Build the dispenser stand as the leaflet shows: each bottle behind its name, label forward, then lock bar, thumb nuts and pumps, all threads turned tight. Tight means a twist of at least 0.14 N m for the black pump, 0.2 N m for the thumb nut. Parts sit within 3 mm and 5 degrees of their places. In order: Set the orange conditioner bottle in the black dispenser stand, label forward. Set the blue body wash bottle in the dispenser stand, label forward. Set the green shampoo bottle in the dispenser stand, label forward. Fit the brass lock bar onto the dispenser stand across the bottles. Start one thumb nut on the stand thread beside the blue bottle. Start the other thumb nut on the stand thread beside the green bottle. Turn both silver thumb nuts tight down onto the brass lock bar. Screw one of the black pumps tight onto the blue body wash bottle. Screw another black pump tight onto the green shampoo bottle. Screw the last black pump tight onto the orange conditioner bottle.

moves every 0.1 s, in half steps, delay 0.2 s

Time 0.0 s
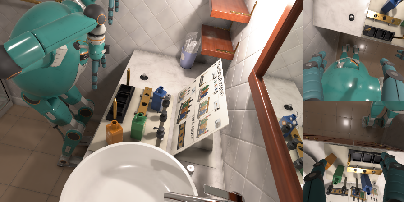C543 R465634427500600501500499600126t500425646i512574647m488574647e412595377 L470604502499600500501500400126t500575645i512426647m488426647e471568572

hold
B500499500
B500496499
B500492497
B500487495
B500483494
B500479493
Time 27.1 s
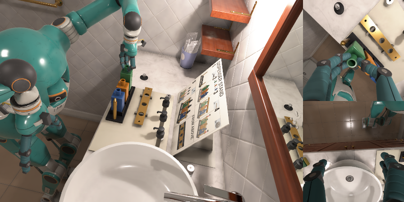C543 R442634341500600501519499598126t500425646i512574647m488574647e380595302 L492650466495600508554510416011t500514643i512486645m488485646e477593534

L500510500
L500512500
L500512500
L500510500
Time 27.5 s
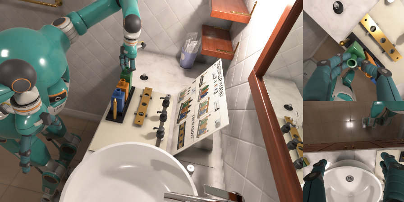C543 R442634341500600501519499598126t500425646i512574647m488574647e380595302 L492653466495599508554510416011t500514643i512486645m488485646e477594533

L501508502
L500510500
L500510500t500474486i500520491m500524488
L500510500
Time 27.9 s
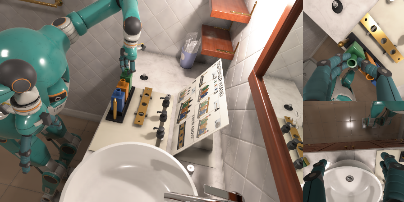C543 R442634341500600501519499598126t500425646i512574647m488574647e380595302 L492655466495600508554510416011t500514643i512486645m488485646e478595533

L500512500t500480490i500515494m500519492
L500512500t500493497i500505498m500507498
L500510500t500501500i500499500m500499500
Lt500502500i500498500m500498500
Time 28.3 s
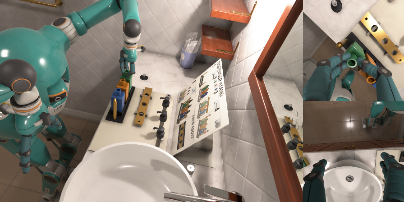C543 R442634341500600501519499598126t500425646i512574647m488574647e380595302 L492657466495599508554510416011t500514644i512486646m488485646e478596533

Lt500503500i500498500m500497500
Lt500504500i500497500m500496500
Lt500507501i500493500m500494500
hold
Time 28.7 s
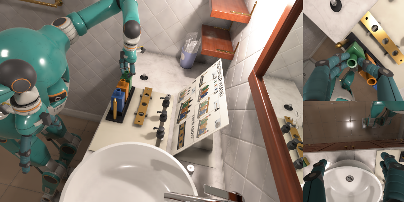C543 R442634341500600501519499598126t500425646i512574647m488574647e380595302 L492658466495599508554510416018t500517644i512483646m488482646e478596533

Rt500504500i500496500m500496500 L500496500t500506501i500494500m500495500
R504504502500498500500t500512500i500488500m500488500 L500476500t500512501i500488501m500489501
R512508507500496500500 L500458500500496500500t500511501m500489501
R534508521500488500500t500510499i500490499m500490499 L505456497500490500500m500492500
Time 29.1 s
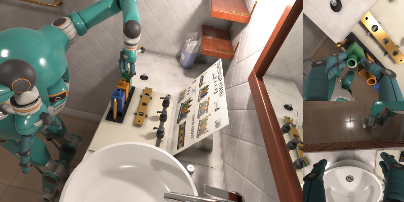C543 R442634341500600501519499598126t500428646i512571647m488571647e380595302 L492658466495599509554510416031t500525645i512476646m488476646e478596533

R557508534500480500500t500507499i500490499m500490499 L512464489500484500500t500504500
R574512541503476501500t500506500i500489500m500489500e655574482 L530482477499478498500e509486477
R580514547502474499500t500506500i500488500m500488500e637546506 L546500464497472499500e518492466
R580514550500474500500t500506500i500487500m500487500e613518520 L558520453496464498500
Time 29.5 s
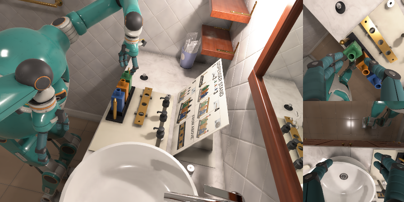C543 R451636347500600501507499600098t500441645i512556646m488556646e397603298 L493649464494600508561510421051t500535646i512467647m488467646e478593532

R580516550500474500500t500508500i500488500m500488500e592498529 L566536448498458497500
R582518549500472500500t500508500i500488500m500488500e581490534 L568550447498456497500
R582518549502472499500t500509500i500488500m500488500e574488537 L563558447497456495500
R580514550502472499500t500509500i500488500m500488500e569488540 L548564460497460495500
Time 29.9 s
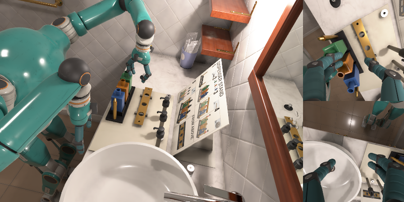C543 R468639357499600501488499599076t500449645i512542647m488542647e423609301 L506654454494600505581508441051t500535645i512466647m488466646e484593523

R579514548501472497500t500509500i500488500m500488500e562484545 L531566474497464495500
R579518548501474497500t500510500i500495500m500495500e565494545 L515570490498468497500
R579516548502474499500t500512500i500495500m500495500e565506550 L505566497499470496500
R579516548502472499500t500512500i500496500m500496500e560500553 L500554500499478496500
